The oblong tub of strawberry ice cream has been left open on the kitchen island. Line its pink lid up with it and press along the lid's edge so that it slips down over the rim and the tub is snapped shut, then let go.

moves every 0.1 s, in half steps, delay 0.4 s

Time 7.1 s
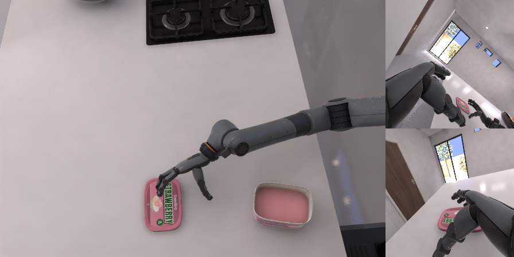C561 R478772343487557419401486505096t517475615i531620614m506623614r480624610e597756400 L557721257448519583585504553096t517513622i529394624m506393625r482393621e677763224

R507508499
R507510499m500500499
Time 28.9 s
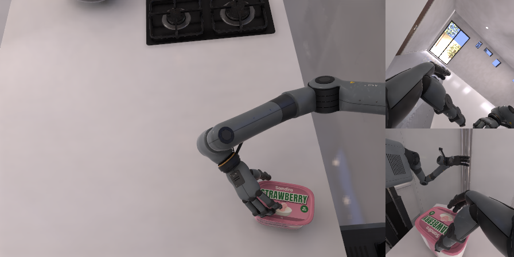C561 R539758339570571493511480402078t517495624i527589625m506589625r484589621e581732402 L557721257448519583585504553096t517513622i529394624m506393625r482393621e677763224

R500520500t499504500
R500524500t499512501i499493500m500496500
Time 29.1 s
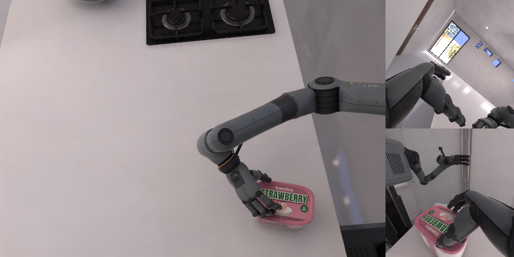C561 R539759339570571493511480403073t517500624i527589625m506589625r484589621e581732402 L557721257448519583585504553096t517513622i529394624m506393625r482393621e677763224

R500528500t500527499i499485499m500492499
R496502499500500500500t500535497i499482499m500491499
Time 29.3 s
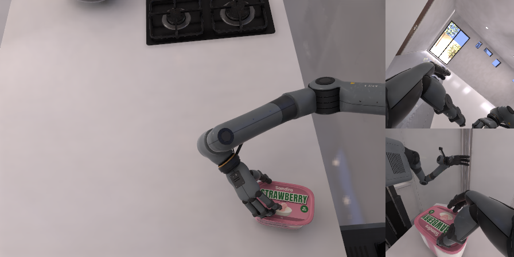C561 R539759339570571493511479403072t518501624i527589625m506589625r484589620e581732402 L558721257448519583585504553096t517513622i529394624m506393625r482393621e677763224

R496502499503500497500t499522497i500492500m500496500
R499502499t500508498i500499500
